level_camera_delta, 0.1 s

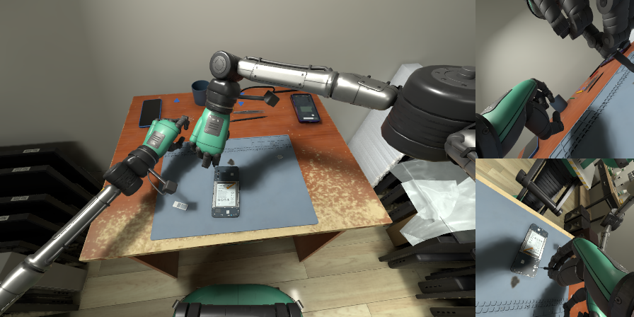R -61 410 310, -17 97 17, -24 12 -96, 1, tips 14 35 124, 21 50 123, 4 52 123, -9 33 67, -19 34 62. L -160 434 427, 24 63 74, -37 76 -53, 11, tips 17 -29 106, 18 -65 108, 7 -44 74, -10 -40 66, -21 -39 60. Base. Head 0 44. Camera 1258, 0 80 60, 100 0 0

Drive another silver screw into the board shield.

R500501500500491499499t499503499i500499500m500498499r500499501l501500500 L500500500500500500501t500501500i500500500m500500500r500500500l500500500 B500500500 E500500
